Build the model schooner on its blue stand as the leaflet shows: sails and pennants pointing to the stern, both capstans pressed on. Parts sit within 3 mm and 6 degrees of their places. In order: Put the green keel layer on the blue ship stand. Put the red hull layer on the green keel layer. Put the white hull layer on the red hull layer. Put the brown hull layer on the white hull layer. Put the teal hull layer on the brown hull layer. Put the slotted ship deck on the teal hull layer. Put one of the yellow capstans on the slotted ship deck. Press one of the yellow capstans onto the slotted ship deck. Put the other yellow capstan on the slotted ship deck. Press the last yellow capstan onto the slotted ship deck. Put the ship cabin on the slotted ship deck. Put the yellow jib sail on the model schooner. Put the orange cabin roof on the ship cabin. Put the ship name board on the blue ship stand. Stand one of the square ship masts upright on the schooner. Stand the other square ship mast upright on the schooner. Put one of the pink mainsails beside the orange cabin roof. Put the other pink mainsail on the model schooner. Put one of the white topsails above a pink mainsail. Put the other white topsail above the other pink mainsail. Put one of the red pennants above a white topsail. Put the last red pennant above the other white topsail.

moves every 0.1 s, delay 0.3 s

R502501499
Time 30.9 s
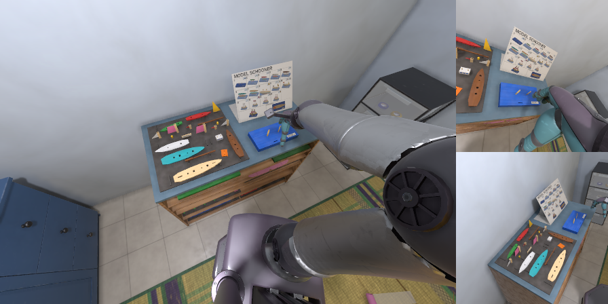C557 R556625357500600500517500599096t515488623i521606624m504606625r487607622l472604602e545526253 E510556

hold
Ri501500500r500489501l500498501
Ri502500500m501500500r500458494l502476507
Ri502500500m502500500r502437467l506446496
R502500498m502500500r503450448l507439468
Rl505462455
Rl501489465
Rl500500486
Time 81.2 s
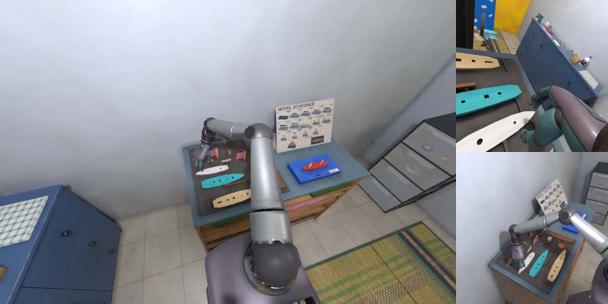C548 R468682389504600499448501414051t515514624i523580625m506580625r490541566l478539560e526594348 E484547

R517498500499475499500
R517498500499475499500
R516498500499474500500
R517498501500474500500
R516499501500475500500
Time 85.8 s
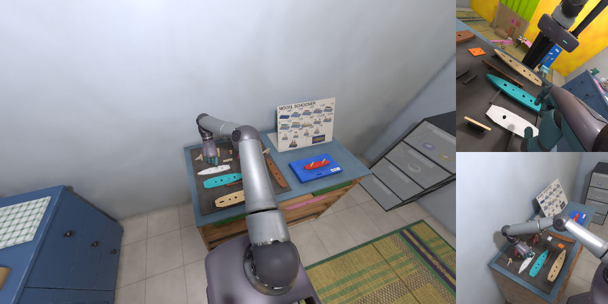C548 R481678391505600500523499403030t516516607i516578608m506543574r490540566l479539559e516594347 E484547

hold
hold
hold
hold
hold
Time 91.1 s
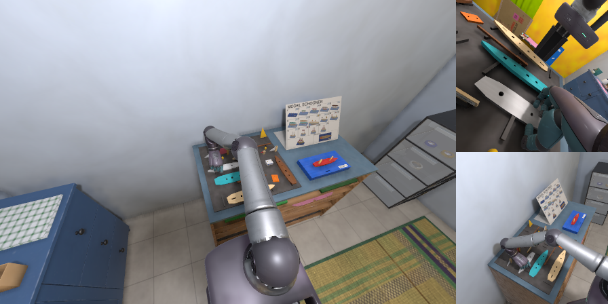C548 R487699393500600498528498404021t517521607i517571608m506544568r491540561l479540555e517609350 E484547

R501492497
R501493498
Rm500501498r500501498l500501499
R502497497
hold
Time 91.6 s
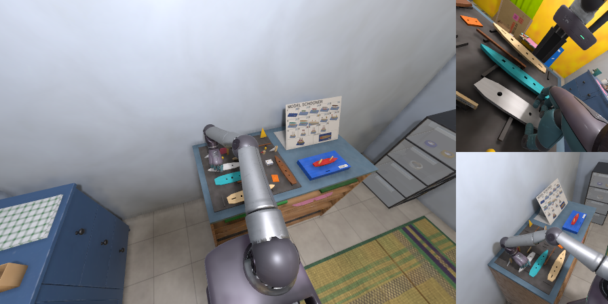C548 R487697393500600498528498404020t516522607i517571608m506544564r490541558l479541552e518607350 E484547

Ri503485493r500502499
hold
hold
hold
hold
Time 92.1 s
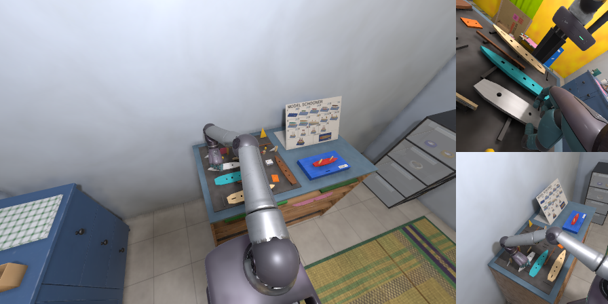C548 R487696393500600498528498404020t517522607i517571608m506545563r490542556l478541551e518606350 E484547

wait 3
R501493497
R501486498
R501479498
R501475498
R502477497
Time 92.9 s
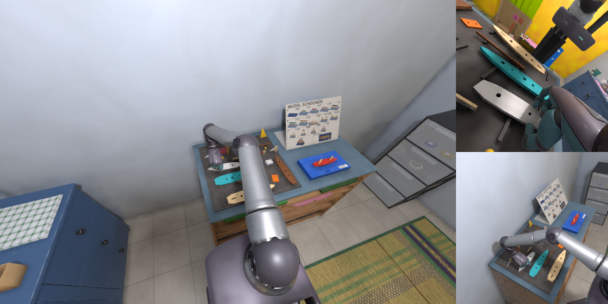C548 R487694393500600498528498404020t516522607i517571608m506545563r490543556l478541551e518605349 E484547

R501482497
R501489497
hold
hold
hold
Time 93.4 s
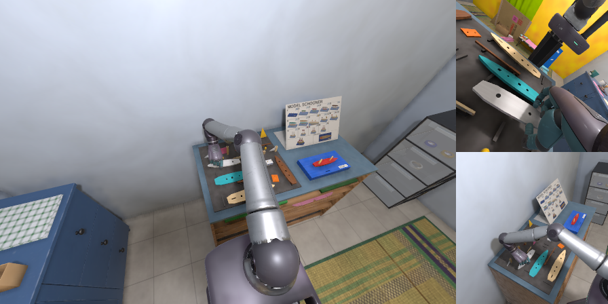C548 R487686394500600498528498404020t516522607i517571608m506545563r490543556l478541551e519600349 E484547

hold
B500495500
B500483500
B500467500
B499455500
B499450500
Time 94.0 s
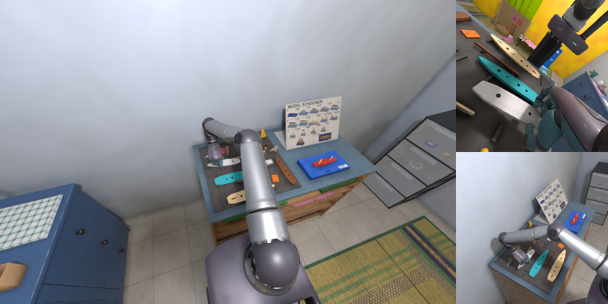C548 R487686394500600498528498404020t516522607i517571608m506545563r490543556l478541551e521600349 E484547

B499454500
B500466500
B500484500
hold
hold
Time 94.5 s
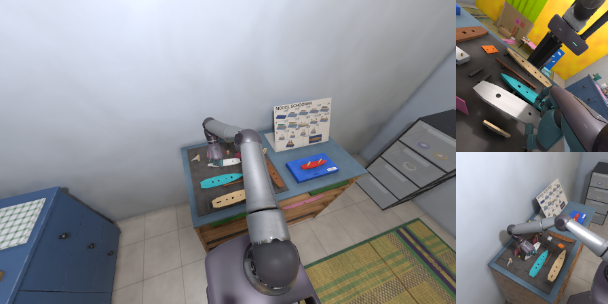C548 R487686393500600498528498404020t516522607i517571608m506545563r490543556l478541551e520600349 E484547

hold
hold
R504500498
hold
hold
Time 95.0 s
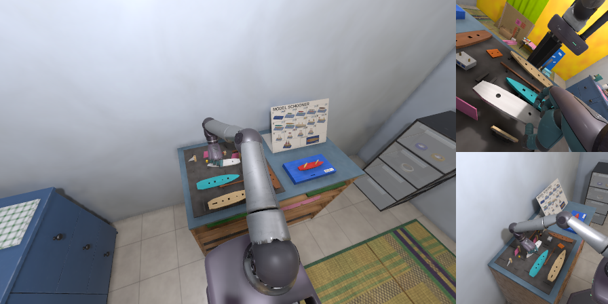C548 R488686393500600498528498404020t516522607i517571608m506545563r490543556l478541551e521599348 E484547

hold
R509498497500504500500
R516496498500508500500
R526493498499515501500
R534492499499520501500
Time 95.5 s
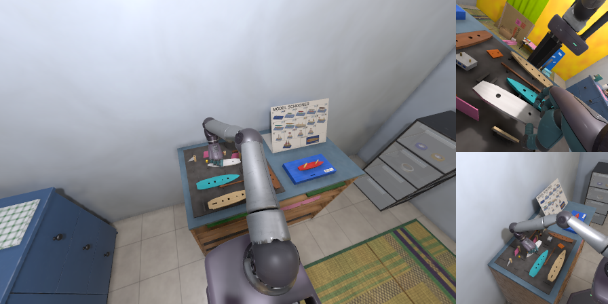C548 R488686393500600498527498404020t516522607i517571608m506545563r490543556l478541551e521599348 E484547

R539490499499523501500
R542490499499525501500
R543490499499526501500
R543490499499526501500
R544490499498526501500
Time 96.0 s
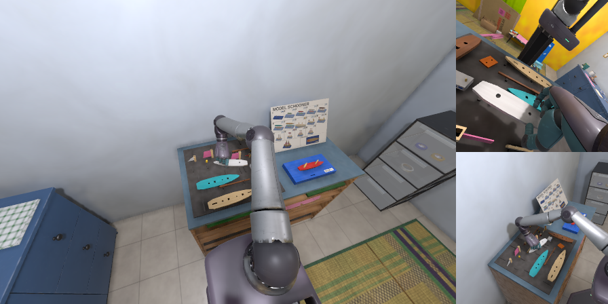C548 R500682393499600497503497400020t516522607i517571608m506545563r490543556l478541551e534595348 E484547

R543491498498526501500
R544491499498526501500
R543491499499526500500
R543492499499526500500
R543492499499525501500
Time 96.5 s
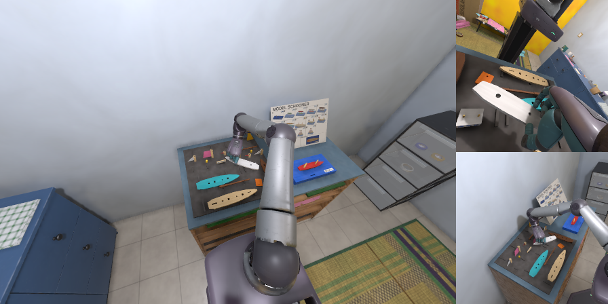C548 R516679393496600495467494406020t516522607i517571608m506545563r490543556l478541551e550590344 E484547

R543493499498525501500
R544493499498525501500
R544493498498526501500
R543493498499526501500
R543494498499526501500
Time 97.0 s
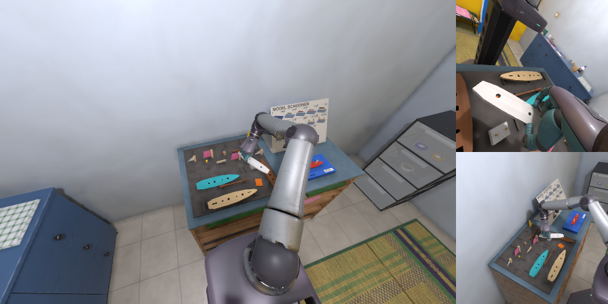C548 R533675394494600495437492423020t516522607i517571608m506545563r490543556l478541551e564587339 E484547

R543494499499526500500
R544495499498526500500
R543495499499526501500
R543495499499526501500
R543496499499526501500
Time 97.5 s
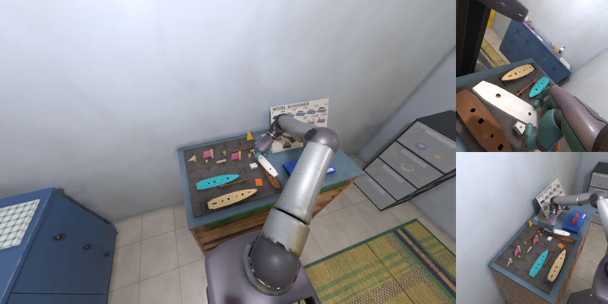C548 R549673394492600495414491450020t516522607i517571608m506545563r490543556l478541551e575585331 E484547

R543496499498526501500
R543496499499526501500
R543496499499525501500
R543497498499525500500
R543498499499526500500
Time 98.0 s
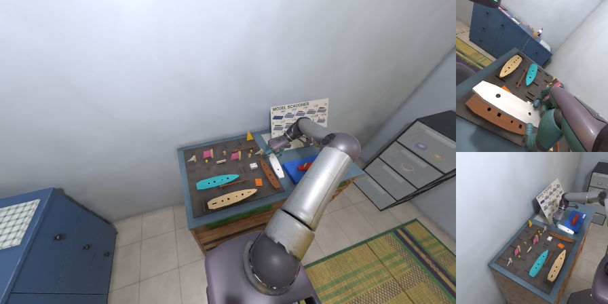C548 R565671395489599496402489483020t516522607i517571608m506545563r490543556l478541551e585584324 E484547

R543498499498526500500
R543498499499526501500
R543498499499526501500
R543499498499526501500
R543499498498526500500
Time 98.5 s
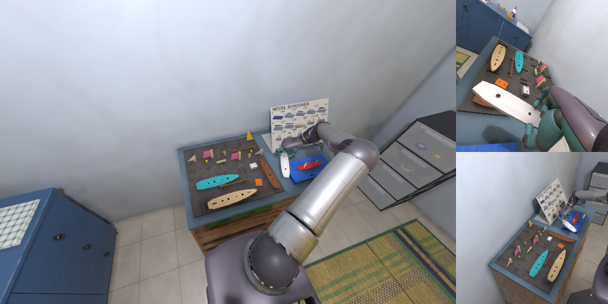C548 R582670395488599499402489518020t516522607i517571608m506545563r490543556l478541551e592583316 E484547

R543500499498526500500
R543500499499526500500
R543500499499526501500
R543500499499525501500
R543501499499525501500
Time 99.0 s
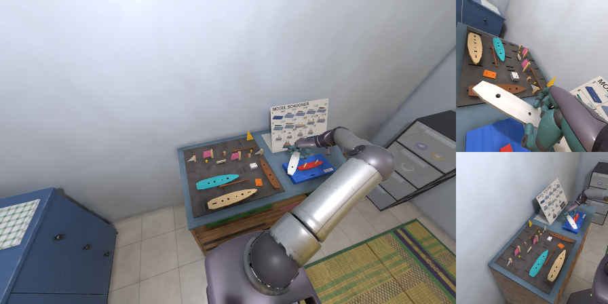C548 R598669395488599501415489551020t516522607i517571608m506545563r490543556l478541551e596583310 E484547

R543502499499526500500
R542502498499526500500
R542502498499526500500
R543502498499526501500
R542503499499525501500
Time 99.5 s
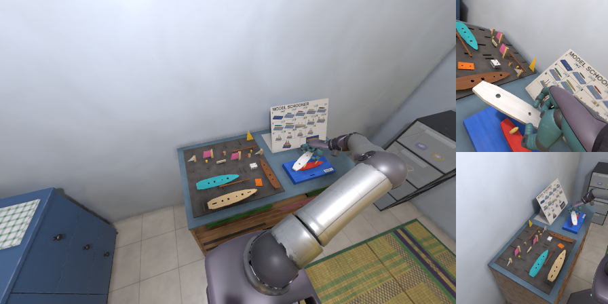C548 R615669395487599503438489577020t516522607i517571608m506545563r490543556l478541551e600583305 E484547

R538508499499523501500
R532514499499519500500
R521518499499513500500
R511518499
R505515499
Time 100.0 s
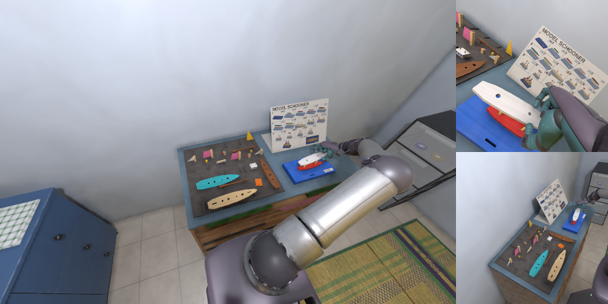C548 R630671396488599506466490594020t516522607i517571608m506545563r490543556l478541551e602584302 E484547

R502512499
hold
R500505499
hold
hold
